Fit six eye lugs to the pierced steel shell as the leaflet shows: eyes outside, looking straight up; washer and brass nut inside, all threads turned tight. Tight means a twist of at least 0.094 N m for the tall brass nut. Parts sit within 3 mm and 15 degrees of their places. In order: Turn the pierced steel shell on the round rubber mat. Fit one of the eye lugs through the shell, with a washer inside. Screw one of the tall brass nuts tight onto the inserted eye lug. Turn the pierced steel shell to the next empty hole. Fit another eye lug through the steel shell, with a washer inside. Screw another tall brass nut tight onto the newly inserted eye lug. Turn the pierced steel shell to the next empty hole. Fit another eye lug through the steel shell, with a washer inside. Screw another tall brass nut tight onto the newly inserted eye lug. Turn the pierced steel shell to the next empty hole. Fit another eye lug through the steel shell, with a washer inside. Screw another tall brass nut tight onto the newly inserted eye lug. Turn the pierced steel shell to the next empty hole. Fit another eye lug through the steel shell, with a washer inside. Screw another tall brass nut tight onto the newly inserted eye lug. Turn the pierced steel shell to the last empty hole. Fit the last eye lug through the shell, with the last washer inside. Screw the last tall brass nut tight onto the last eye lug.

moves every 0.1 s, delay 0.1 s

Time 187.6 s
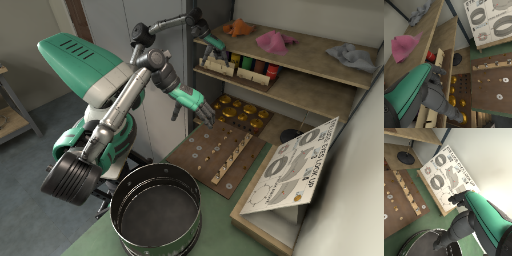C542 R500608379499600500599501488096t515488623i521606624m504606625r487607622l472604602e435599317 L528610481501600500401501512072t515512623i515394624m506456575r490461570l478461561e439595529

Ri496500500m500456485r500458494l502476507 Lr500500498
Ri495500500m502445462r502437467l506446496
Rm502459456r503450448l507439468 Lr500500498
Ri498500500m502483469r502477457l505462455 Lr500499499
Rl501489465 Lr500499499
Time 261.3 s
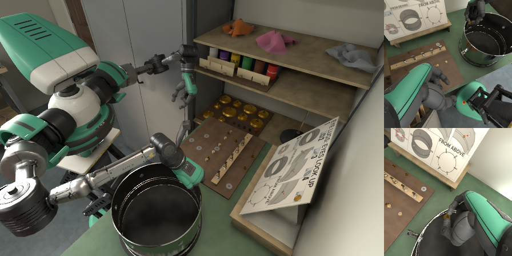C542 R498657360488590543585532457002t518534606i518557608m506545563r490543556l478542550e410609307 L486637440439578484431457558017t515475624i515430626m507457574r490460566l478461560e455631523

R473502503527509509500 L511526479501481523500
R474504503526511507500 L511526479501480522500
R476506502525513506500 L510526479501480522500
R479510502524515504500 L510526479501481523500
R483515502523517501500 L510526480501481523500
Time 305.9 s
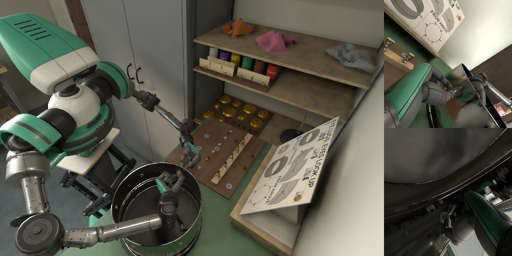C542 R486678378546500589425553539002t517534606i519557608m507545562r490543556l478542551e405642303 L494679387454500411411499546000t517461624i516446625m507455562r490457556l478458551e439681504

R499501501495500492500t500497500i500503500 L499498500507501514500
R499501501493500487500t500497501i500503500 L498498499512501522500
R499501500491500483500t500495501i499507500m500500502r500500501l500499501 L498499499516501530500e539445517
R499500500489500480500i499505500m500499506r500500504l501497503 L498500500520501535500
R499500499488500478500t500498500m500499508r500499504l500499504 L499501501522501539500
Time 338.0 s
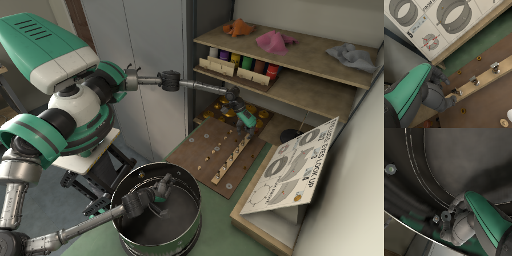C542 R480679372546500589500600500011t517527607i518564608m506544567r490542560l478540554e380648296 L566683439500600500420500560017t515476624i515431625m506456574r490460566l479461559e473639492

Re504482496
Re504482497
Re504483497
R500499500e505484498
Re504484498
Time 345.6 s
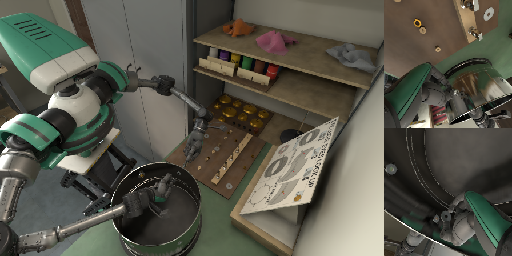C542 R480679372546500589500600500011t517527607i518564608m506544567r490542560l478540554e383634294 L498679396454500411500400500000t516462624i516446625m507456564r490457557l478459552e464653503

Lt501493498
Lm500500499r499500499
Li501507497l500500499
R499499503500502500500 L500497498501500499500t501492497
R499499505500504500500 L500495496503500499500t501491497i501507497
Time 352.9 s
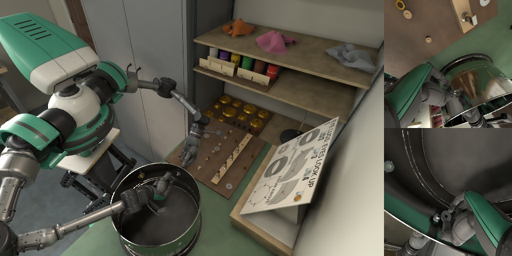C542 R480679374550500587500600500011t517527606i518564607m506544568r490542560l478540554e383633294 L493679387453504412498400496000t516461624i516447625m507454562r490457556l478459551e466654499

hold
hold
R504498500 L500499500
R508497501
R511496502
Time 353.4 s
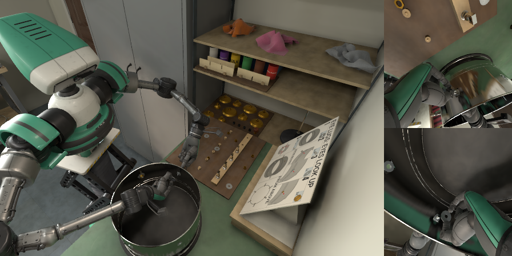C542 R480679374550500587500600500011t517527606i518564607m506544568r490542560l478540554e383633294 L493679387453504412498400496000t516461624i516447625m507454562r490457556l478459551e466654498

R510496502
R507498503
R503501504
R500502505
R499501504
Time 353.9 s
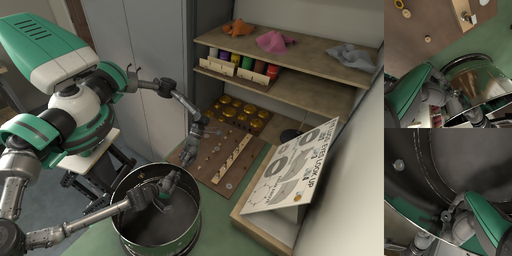C542 R485678375550500587500600500011t517527606i518564607m506544568r490542560l478540554e387634295 L493679387453504412498400496000t516461624i516447625m507454562r490457556l478459551e466654498

R500501503
R500501503
R500501503
R500501503
R500501503
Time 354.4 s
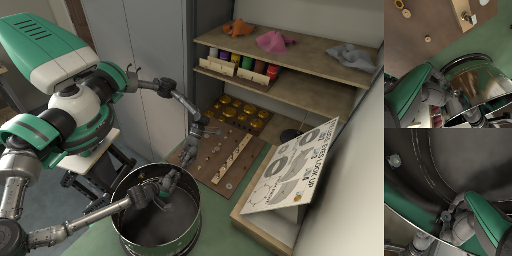C542 R484679377550500587500600500011t517527606i518564607m506544568r490542560l478540554e388634295 L493679387453504412498400496000t516461624i516447625m507454562r490457556l478459551e466654498

R500501502
R501500502
R502499503
hold
hold
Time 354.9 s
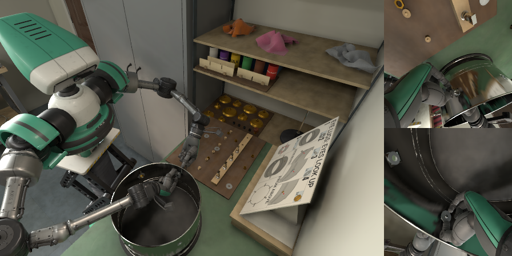C542 R485679378549500587500600500011t517527606i518564607m506544568r490542560l478540554e390634295 L493679387453504412498400496000t516461624i516447625m507454562r490457556l478459551e466654498

hold
R501500502
R502499504
R502499504
hold
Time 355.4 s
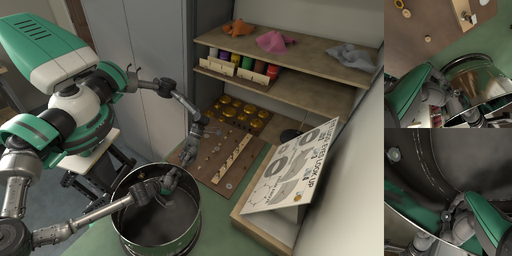C542 R486679379550500587500600500011t517527606i518564607m506544568r490542560l478540554e391634296 L493679387453504412498400496000t516461624i516447625m507454562r490457556l478459551e466654498

Rt500501500
Rt500502500i501496499m500500499
Ri500497499r500500499l500500499 Lt501490497i501509497
Rt500500499i500499500r500500499l500500499 Lt500497499i500503499
Rt500499500i500500499m500500501r500500501l500500501 Lt500501500i500499500
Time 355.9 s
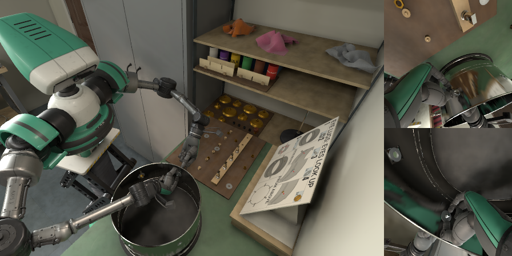C542 R486679379550500587500600500011t517528606i518564608m506544567r490542559l478540554e391634296 L493679387453504412498400496000t516461624i516446625m507454562r490457556l478459551e466654498

Rt500498500i500501500m500500501r500500501l500500501
Rt500497500i500503500 Lt500502500i500498500
Rt500496501i500503500 Lt500502500
Rt499494501i499505500 Lt500506500i499494500m500500502r500501501l500501501
Ri499505500 Lt500511500i499486499m500503504r500501502
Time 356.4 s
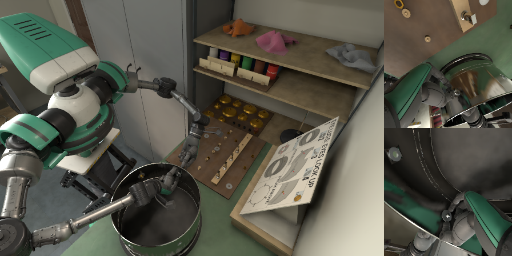C542 R486679379550500587500600500015t517525606i518567607m506544568r490542560l478540554e391634296 L493679387453504412498400496000t515464624i516444625m507454562r490457556l478459551e466654498

Rt499495500i499503500 Li499484499m500501504r500502506l501502505
Ri500501500 Lt500507500i499492500m500501507r500501504l501501504
Ri500499500 Lm500500506r500501506l501502504
Rt501498501i500501501m500500507r500498506l501499505 Li500502501m500500506r500501505l501500504
Ri500500501m500500506 Lm500500503r500502503
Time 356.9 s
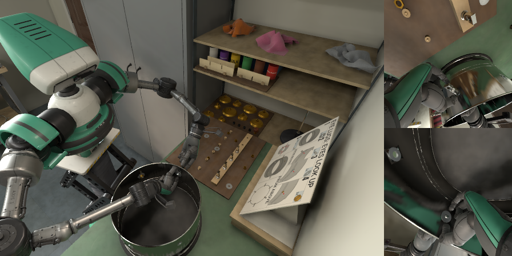C542 R486679379550500587500600500021t516521605i517570607m506544568r490542560l478540555e391634296 L493679387453504412498400496017t515475624i515430625m507457571r490459563l479461556e466654498

Rt501501500i501498499m500500503r500499503l501499503 Lm499500502r500500502l500500502
Rt501504500i501495499m500500497r500500497l501500497 L500500501r500500501l500500501
Rr500500497l501500497 L501500503
Rt500501500i499503501m500500502r500500502l500500502 L503500506m500500501
R499500498500500500500t500500501l500500503 L505499510501501499500
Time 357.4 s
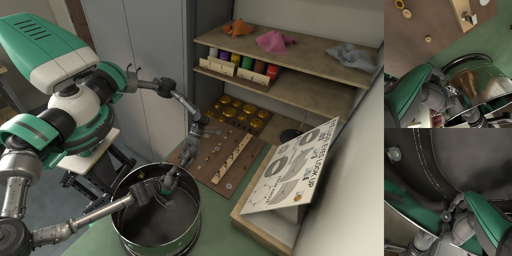C542 R486679380550500587500600500016t517523606i518566606m506543570r490540562l479539556e391634296 L493679387453504412498400496017t515476624i515431626m506457574r490460566l479461559e466654499

R498500495i499505501r500500502l500500502 L506497515501502497500
R497499489r500500501l500500501 L505492523501504494500
R495498485 L503486530501508491500
R494496481499498499500 L502479537501512487500e496482520
R493493480497496498500 L500474542502515483500
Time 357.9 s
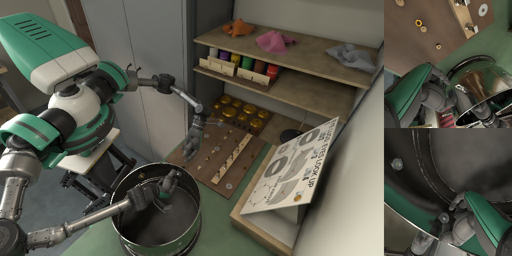C542 R484679375549500587500600500020t517523607i517571608m506544574r490540566l479539560e388634295 L495675399447511416488401495017t515476624i515430626m506457574r490460566l479461559e464651504

R495488481494493496500 L498471545503518480500
R496483484491490493500 L496468547503520478500
R498477488488486491500 L496466548503520477500
R499472492485483489500e504487500 L495466549503520477500
R501470495484481488500e509485501 L494466548503521477500
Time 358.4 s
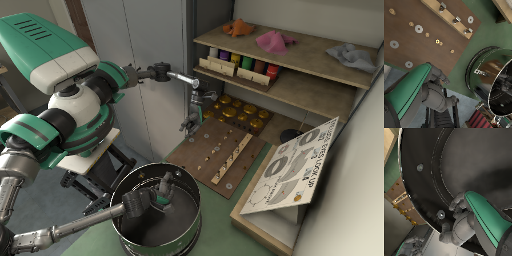C542 R482671366534509594513598486020t517523607i517571608m506544574r490540566l479539560e383632293 L493660423433538437451413500017t515476624i515430626m506457574r490460566l479461559e460640516

R502470497483480488500 L494466548503521477500
R505473500482479488500 L494467548503521478500
R508476504482479488500 L494466548503521478500
R512483510483479488500 L493466548503521478500
R516487514483480488500 L492467548503520477500
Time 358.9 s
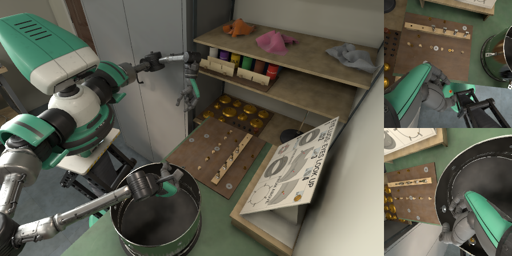C542 R483658366504535594543584467020t517523607i517571608m506544574r490540566l479539560e390625295 L489644449437569464423439519017t515476624i515430626m506457574r490460566l479461559e449630528

R520492518482482488500 L492468548503520478500
R522495522481484489500 L493468546503519479500
R522497524479489492500 L493472540502517482500
R522497524477494494500e535476525 L494478533502514485500
R522497524475500496500 L496484524502510489500
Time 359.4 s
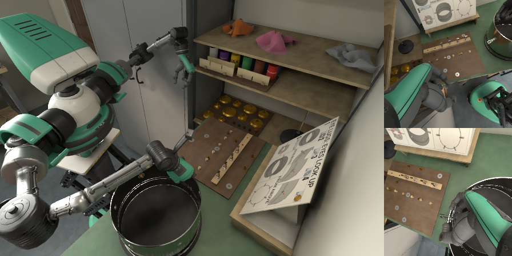C542 R492656376488565575566561458020t517523607i517571608m506544574r490540566l479539560e407619303 L486629473459590486416469543017t515476624i515430626m506457574r490460566l479461559e432622538

R521496525473505498500 L497489516501507492500
R521497525472509498500 L499495508
R521497525472510498500
R521499525472510499500
R520499525473510499500 L500500500
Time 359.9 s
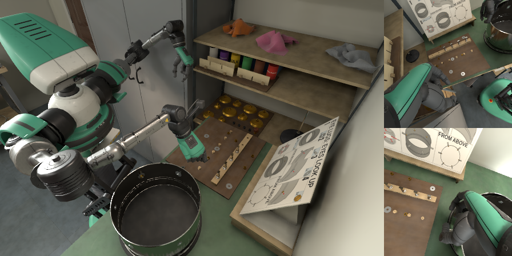C542 R504656387496593537563531429020t517523607i517571608m506544574r490540566l479539560e426605324 L485626479467594490417476550017t515476624i515430626m506457574r490460566l479461559e426620540

R517499522476509499500e522487564
R513499518481508498500 L499500500500501500500
R510500512486506498500
R506500508491504499500e508506527 L500499499500500500500
R503500503495502500500 L500499499
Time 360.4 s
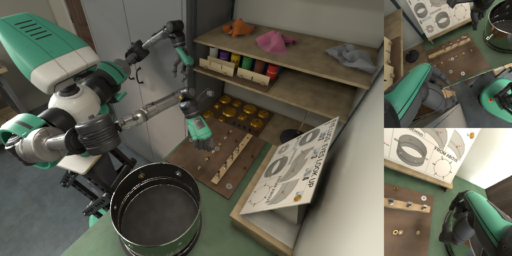C542 R511656395500600502553502415020t517523607i517571608m506544574r490540566l479539560e437600353 L485626479467594490417476551017t515476624i515430626m506457574r490460566l479461559e426620540

hold
hold
hold
B500500501
B498501511
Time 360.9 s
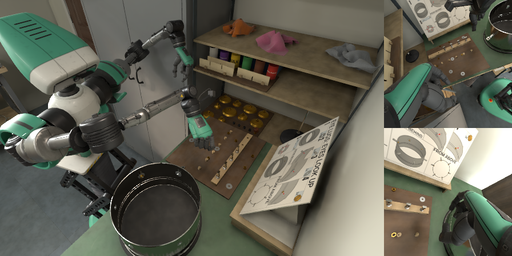C542 R512656395500600500552500414020t517523607i517571608m506544574r490540566l479539560e438601357 L485626479467594490417476550017t515476624i515430626m506457574r490460566l479461559e426620540

B495503528
B492504543
B491504546
B492504539
B496503522
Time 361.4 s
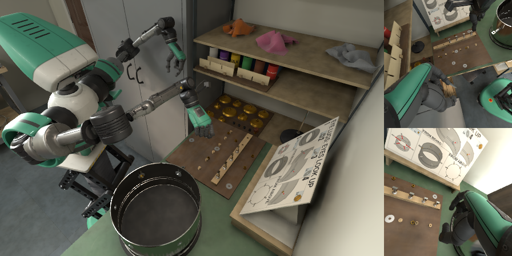C542 R511656414500600499561500421020t517523607i517571608m506544574r490540566l479539560e442601365 L475626494469594486412476540017t515476624i515430626m506457574r490460566l479461559e411620546

hold
R504502496
hold
hold
hold
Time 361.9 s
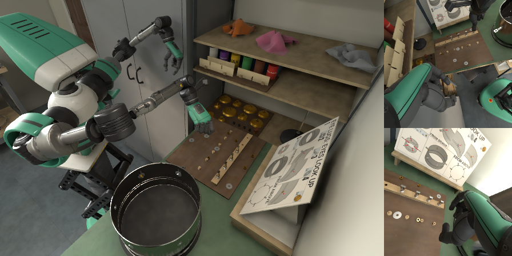C542 R512657416500600500563500423020t517523607i517571608m506544574r490540566l479539560e443601368 L473626496469594486411476538017t515476624i515430626m506457574r490460566l479461559e405620548

hold
hold
hold
R503505499
R504511500e504511501
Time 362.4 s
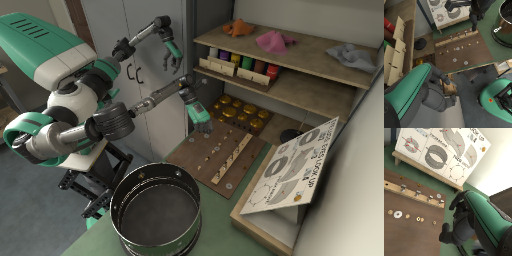C542 R511656417500600500563500423020t517523607i517571608m506544574r490540566l479539560e443601369 L473626496469594486411476538017t515476624i515430626m506457574r490460566l479461559e405620548

R506520501e507523500
R509527501e507529500
R512536500e508538502 Le502501500
R514540500500499500500e507543505
R512545499e505544506
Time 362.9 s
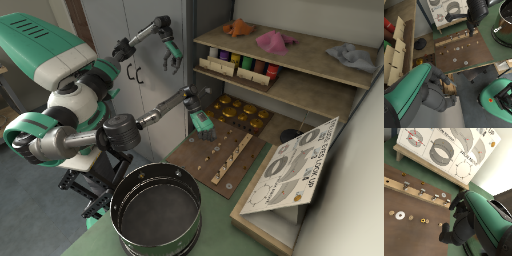C542 R516670417499600500563500423020t517523607i517571608m506544574r490540566l479539560e446613369 L473626496469594486411476538017t515476624i515430626m506457574r490460566l479461559e405620548

R510545500e501540506
R507541500e499534506
R504537500
R502531500
R500525500
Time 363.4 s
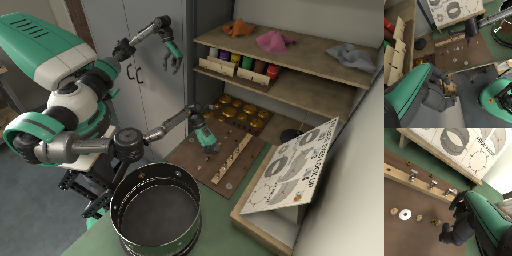C542 R520691417499600500564500423020t517523607i517571608m506544574r490540566l479539560e447632373 L473626496469594486411476538017t515476624i515430626m506457574r490460566l479461559e405620548

R500517500e498514501
R500511500e498512500
hold
R499501500
hold
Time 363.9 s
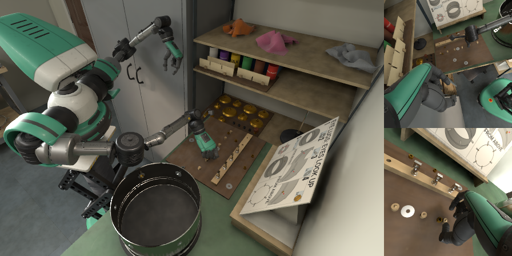C542 R520698418500600500564500423020t517523607i517571608m506544574r490540566l479539560e446638374 L473626496469594486411476538017t515476624i515430626m506457574r490460566l479461559e405620548

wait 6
R500503501t500502500i500498500
R501508502t500503499i500497499m500500499r500501499l500500499
R501513503t500502500i500498500m500500501r500501500l501500500
R501514502m500500501l501500500
R500513501t500502499i500498499m500500499r500500499l500500499
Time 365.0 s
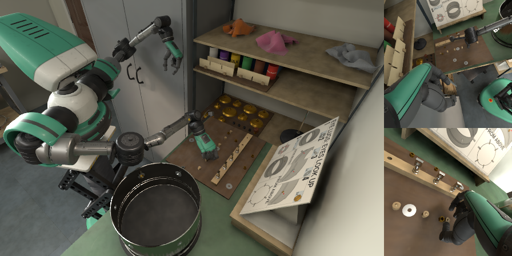C542 R520701418500600500564500423016t517525606i517569607m506544574r490540566l479539559e446640375 L473626496469594486411476538017t515476624i515430626m506457574r490460566l479461559e405620548

R499511500t500499500i500499500m500500499r500499500l499500500
R500507500t500501500i500497500r500500499l500500499
R500505500t501500501i500499501m500500501r500500501l500500501
Rt500502500i500499500l501500500
Rt501501500
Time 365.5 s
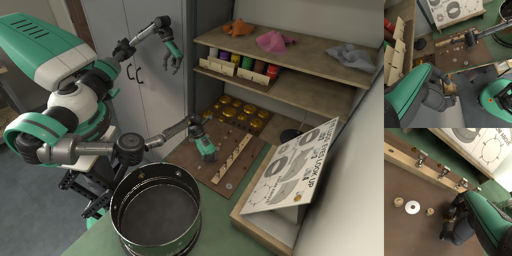C542 R520706419500600500564500423014t517526606i517567607m506543574r490540565l479539559e445642377 L473626496469594486411476538017t515476624i515430626m506457574r490460566l479461559e405620548

hold
hold
Rt500504500i500496500
hold
R500500500t500504500i501496500
Ri501495500
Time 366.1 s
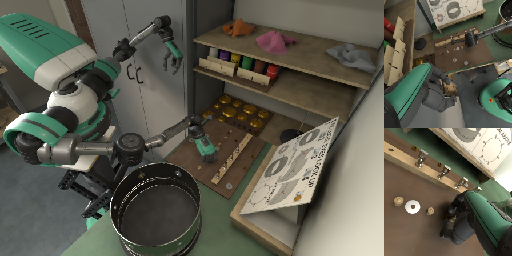C542 R520706419500600500564500423008t518530606i518564607m506543574r491540566l479539559e445642377 L473626496469594486411476538017t515476624i515430626m506457574r490460566l479461559e405620548

R500500500500499500500t500502500
Rt500502500i500495500
Rt500503500i500495500
Rt500503500
Rt500500499i500499499
Rt501502498i501497498m500500498r500500498l500500499
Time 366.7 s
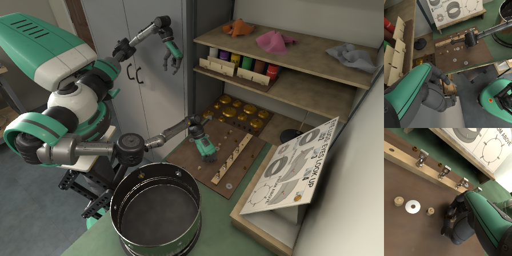C542 R520706419500600500565500424002t517533607i518558608m506543574r491540566l479539559e445642377 L473626496469594486411476538017t515476624i515430626m506457574r490460566l479461559e405620548

Rt501505497i501495497m500500497r500500497l500500497
Rm500500497
Rt500506497i501494497m500500497r500500497l501500497
Rm500500497r499500497
Ri501493497m500500497l501501498
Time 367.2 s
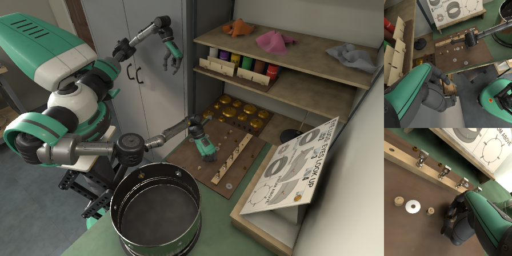C542 R520706419500600500565500424002t518534606i518558608m506544571r491540563l479539556e445642377 L473626496469594486411476538017t515476624i515430626m506457574r490460566l479461559e405620548

Rm500500497r500500497l500500498
hold
Rm500500497r500501497l500500498
R500499500
R500498500m500500497
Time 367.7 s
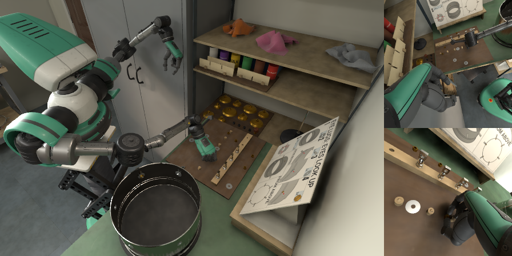C542 R520706419500600500565500424002t518534606i518558608m507544566r490540559l479539553e445642377 L473626496469594486411476538017t515476624i515430626m506457574r490460566l479461559e405620548

Rt500506497m500501498r500501498l500501499
R499497500
R499496500
R500495500m500501499r499501499l500501499
R500495499
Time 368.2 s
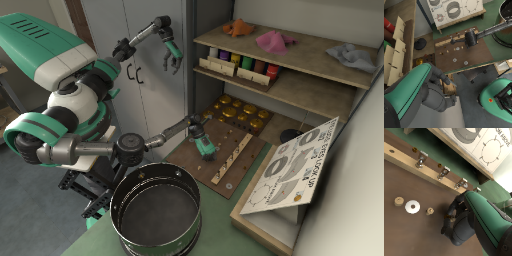C542 R520705419500600500565500424002t518534606i518557608m507545563r490542556l478541552e445642376 L473626496469594486411476538017t515476624i515430626m506457574r490460566l479461559e405620548

R500491500
R500486500
R500480500
R500474500
R499468500
